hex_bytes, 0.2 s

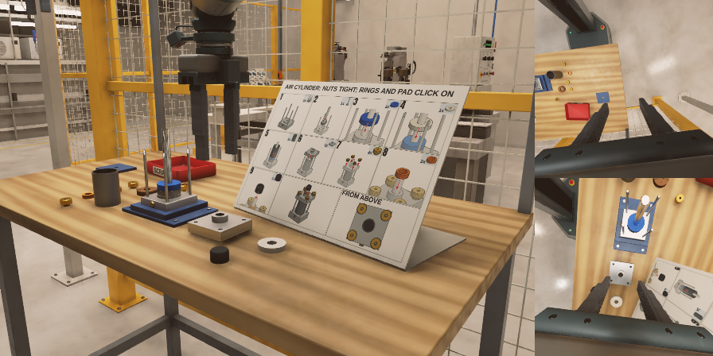R -91 149 804, -1 100 0, 62 1 79, 62. L -640 -156 1346, 0 100 -1, -79 1 61, 70. Base. Camera 1140, 0 24 97, 100 1 0

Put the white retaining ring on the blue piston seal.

6167D898D800800800831800800800800800800739800800800
